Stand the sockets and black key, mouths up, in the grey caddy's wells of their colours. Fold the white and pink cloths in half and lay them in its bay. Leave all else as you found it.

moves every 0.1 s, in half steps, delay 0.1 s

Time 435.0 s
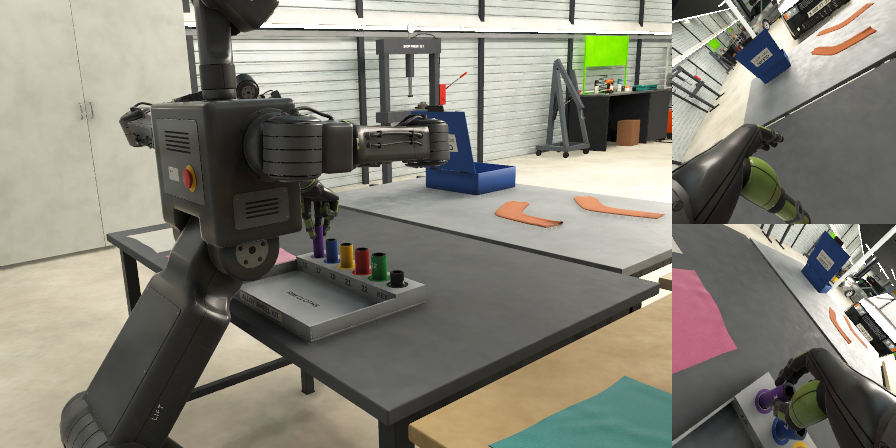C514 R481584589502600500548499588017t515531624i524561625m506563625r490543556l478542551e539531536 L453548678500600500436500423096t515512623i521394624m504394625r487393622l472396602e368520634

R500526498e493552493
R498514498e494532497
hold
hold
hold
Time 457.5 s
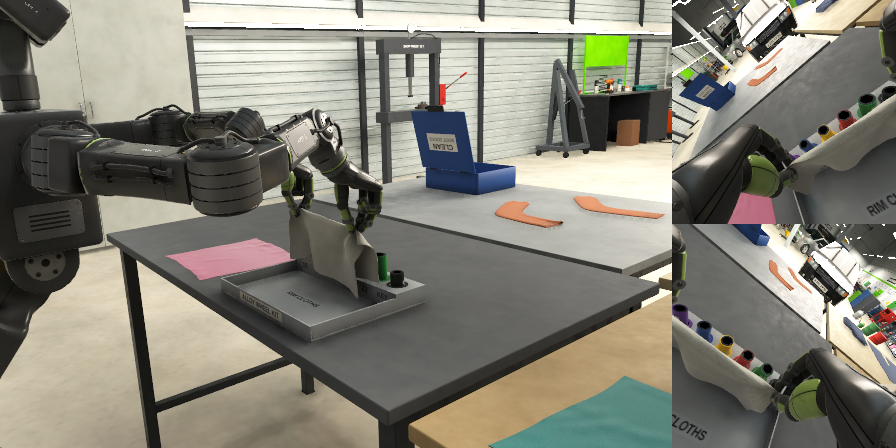C514 R506569530501600501580499560000t520539624i521554625m504550622r490540566l479539559e460527442 L473570573501600501420502440000t520462624i521446624m504449623r490460566l479461560e393521608

R474562482 L474562482500498498500
R457548470 L457550472
R446538463 L448538462
R446534461 L446534461e498516500
R448536462 L446536463
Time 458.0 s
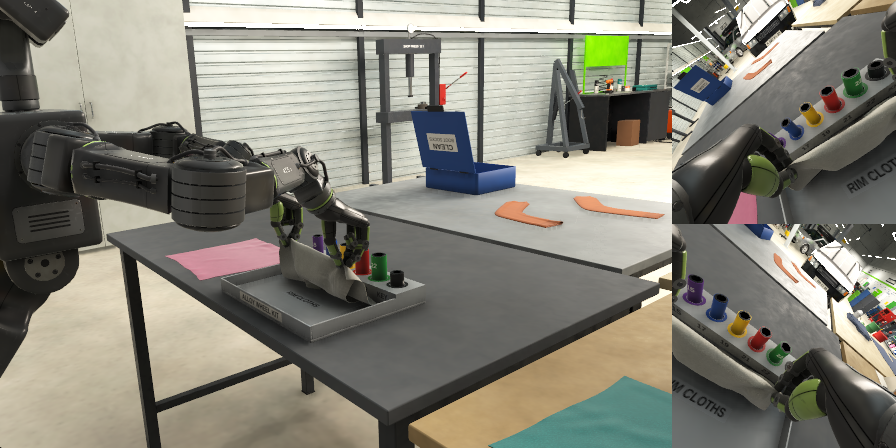C514 R497584523502600501580498560000t520539624i521554625m504550622r490540566l479539559e456531436 L464585567502600501420503440000t520462624i521446624m504449623r490460566l479461560e392531609

R451538464 L451542466
R453542466 L453544468e497544492
R453544468 L455544468e493564489
R455542470 L457542470e489572487
R463534473 L464536475e487568485
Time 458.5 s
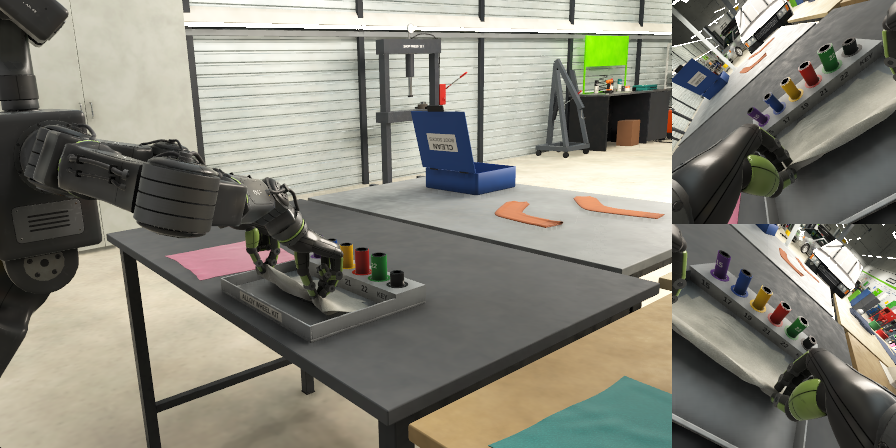C514 R485595514502600501580498560000t520539624i521554625m504550622r490540566l479539559e449530426 L452597557502600501420503440000t520462624i521446624m504449623r490460566l479461560e391541608

R472526480500498502500 L470526481e487556487
R483514489 L483512489e493532491
R494504497500500500500 L494504497
R498498500
hold
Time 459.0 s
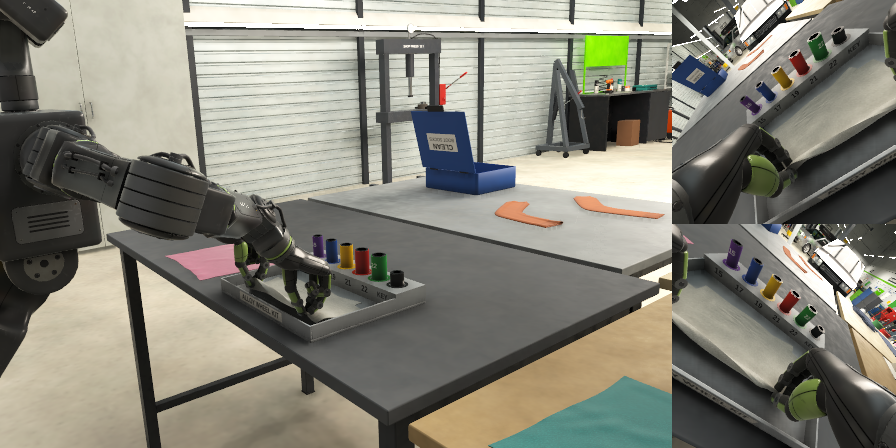C514 R480601510502600501580498560000t520539624i521554625m504550622r490540566l479539559e446530423 L447602554502600501420503440000t520462624i521446624m504449623r490460566l479461560e388553605

hold
Rt495488500i503513501m502515504 Lt495512500i503487501m503484503
R498496500t494474499i503524500m502524503 L498496500t494526499i503475500m503471502
R498494500i503525500m502522502 Lt495524499i503475500m503473501
R498490500t499488500i500512500 L498492502t499511500i500489500m500489500
R496478502t501499500i499502500 L496478502t500501500i500499500m499500500
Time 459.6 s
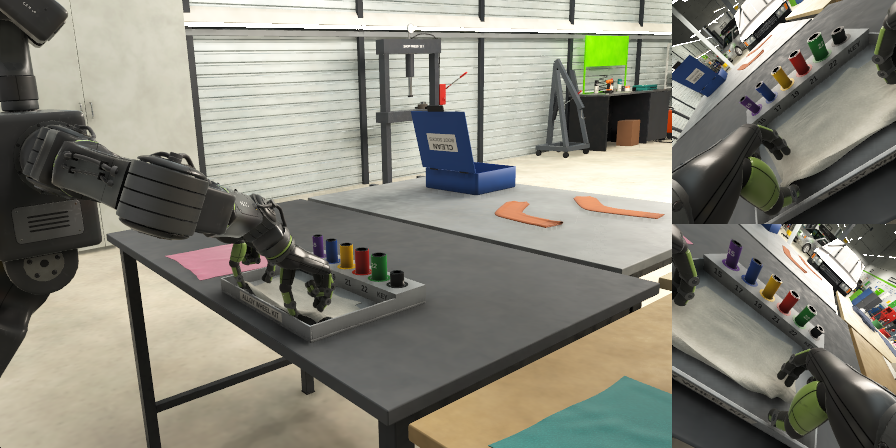C514 R480600510502600501580498560045t514516624i525577625m506574625r490540566l479539559e446530423 L447602554502600501420502440048t514484624i524422625m507421625r490460566l479461560e388552605

R496462504i499498500 L494462503
R493438515 L491440511
R490420527 L486422525m500501500
R481424554e531498533 L476424548e486452545
R475438577 L466438569e470440567
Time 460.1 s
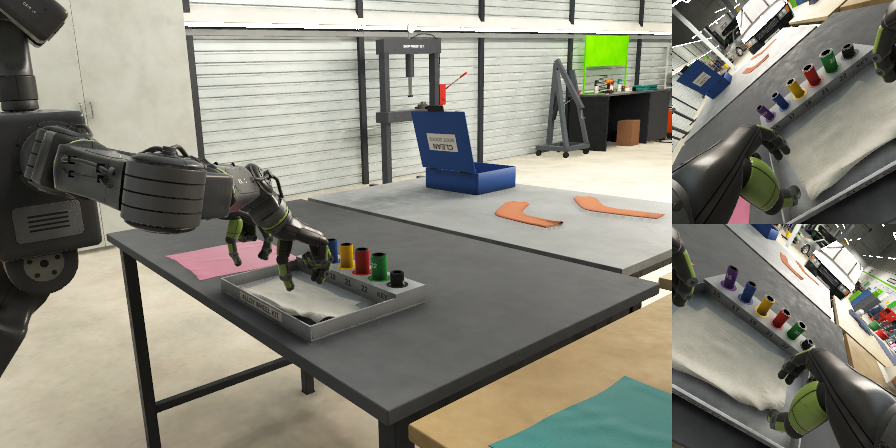C514 R479586515502600501580498560045t515517624i523576625m506576625r490540566l479539559e446528423 L445587558502600501420503440045t515483624i524423625m506423625r490460566l479461560e388547609

R472454591 L459456584e453448576
R468470595 L456470590e438466576
R466476597 L456474590
R464476598 L454474590
R462476596 L454476590
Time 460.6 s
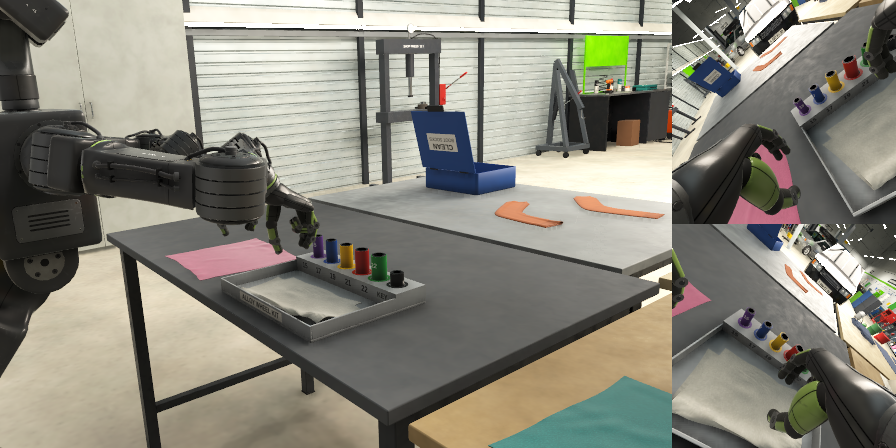C514 R471576540501600501580498560044t515517624i523576625m506576625r490540566l479539559e461531445 L435577581502600501420502440045t515483624i524423625m506424625r490460566l479461560e374536628

R460476596 L456476592
R458476594500500498500 L456476592
R454474592e512492617 L456476592e401478543
R450476591e504488616 L454478590e401482533
R450476589e496488613 L454476588e402494523
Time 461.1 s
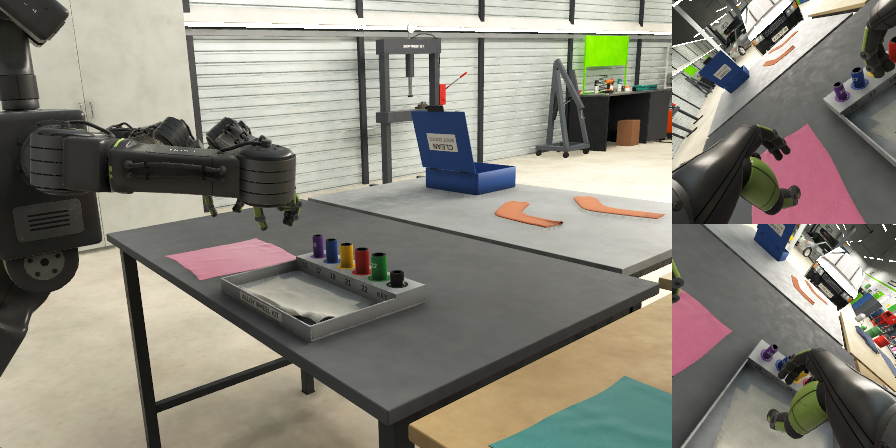C514 R460570566502600501580498560044t515517624i523576625m506576625r490540566l479539559e469532477 L423571606502600501420502440045t515483624i524423625m506424625r490460566l479461560e349532642

R445478587e487490608 L456478588
R443476585e477488608 L458476590
R443476583e471486603 L458476590
R443476581e464486598 L458476588
R445478577e462484588 L457478586
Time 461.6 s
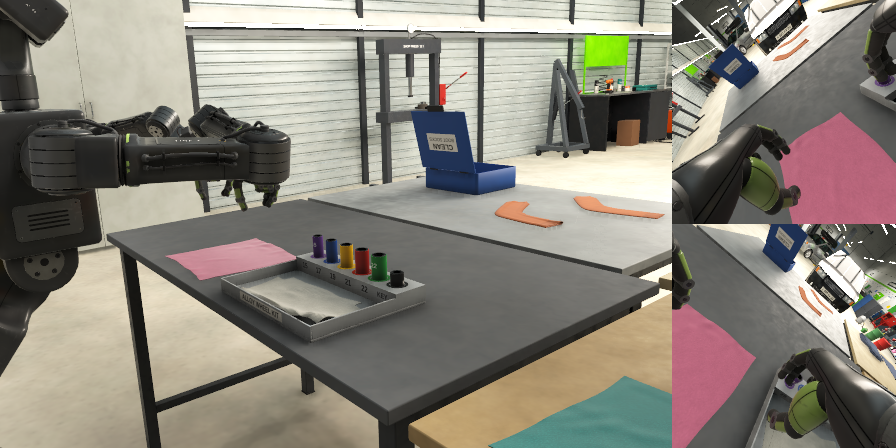C514 R445564590502600501580498560044t515517624i523576625m506576625r490540566l479539559e465529506 L411566631502600501420502440045t515483624i524423625m506424625r490460566l479461560e323529646

R450478571 L463478578502502500500
R461484554 L471482557
R475486534 L481486536
R489492515 L491492517
hold
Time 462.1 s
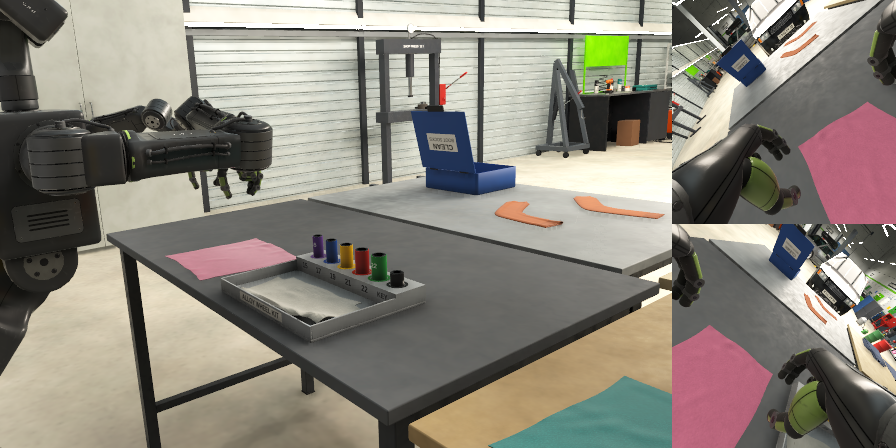C514 R434560606502600501580498560044t515517624i523576625m506576625r490540566l479539559e455525525 L403562648502600501420503440045t515483624i524423625m506424625r490460566l479461560e308527645

hold
hold
hold
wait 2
R499500494 L502498496
hold
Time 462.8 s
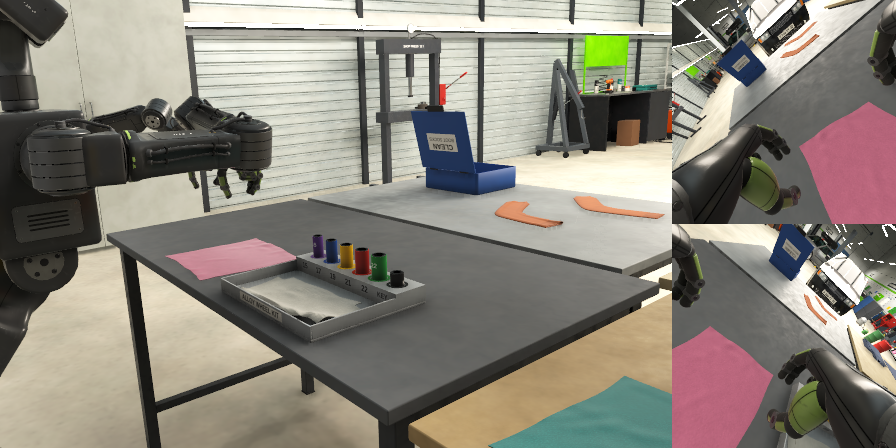C514 R434560606502600501580498560044t515517624i523576625m506576625r490540566l479539559e454525526 L403562648502600501420503440045t515483624i524423625m506424625r490460566l479461560e307527645

R502498496
hold
hold
R509500483t500489500i500511500m500511500 L508500481500500502500t500510500i499490500m500489500
R523502466498498502500 L523502464498500502500
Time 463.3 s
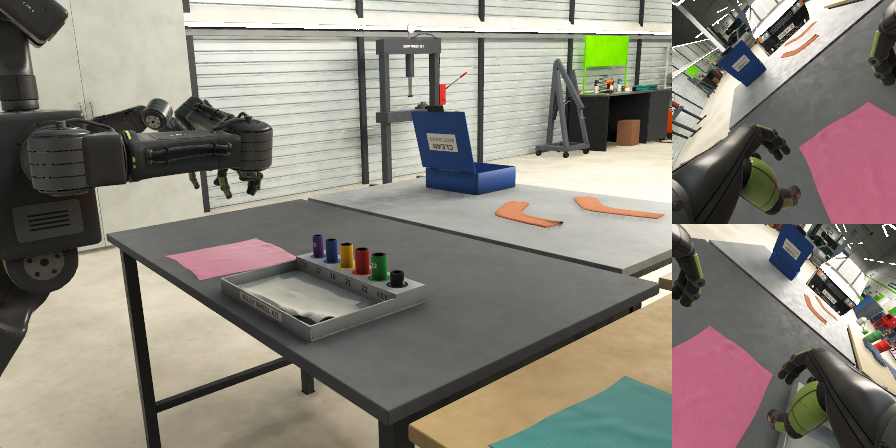C514 R435560606502600501580498560044t515517624i523576625m506576625r490540566l479539559e455525525 L403562648502600501420503440045t515483624i524423625m506424625r490460566l479461560e308527645

R541506442498496502500 L541506440498502502500
R554510425498494502500e543510420 L551508421498502504500
R561512414496492504500e542506408 L558512411498502504500
R561512412496492504500 L560512408498502504500e594502500
R561512412496492504500 L560512408496502504500
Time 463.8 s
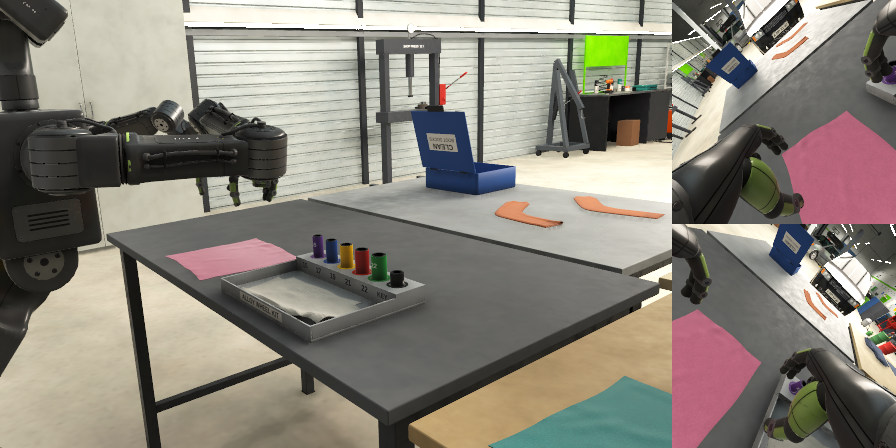C514 R446563590500600499577501563066t515506624i523587625m507587625r490540566l479539559e464527508 L414564632499600500419499441065t514493624i523413625m506413625r490460566l479461560e325529646

R561512412496492504500 L560510408
R563512412496492504500 L560514408496502502500
R563512412496492502500 L560512408496502504500
R564512412496494502500 L560512408498502504500e601504461
R563512412496494504500 L560512408498502504500e598498453
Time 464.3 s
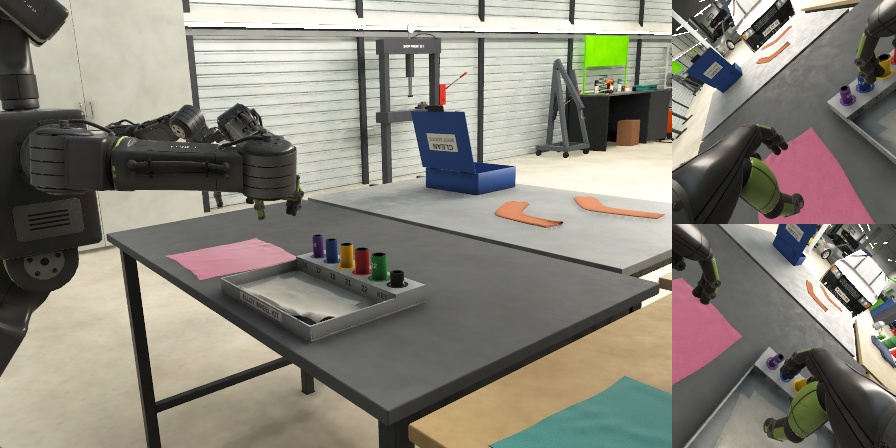C514 R463567566497600496572505569066t515506624i523587625m507587625r490540566l479539559e469531478 L431568607495600496418494443065t514493624i523413625m506413625r490460566l479461560e353531641

R563512412496492504500 L558512411
R561512414496492502500e478496410 L558510411496502502500
R561512414496492502500e474490414 L558512411496502502500
R561512416496494502500 L559512413496502502500
R559516416496494504500 L557518413496502504500
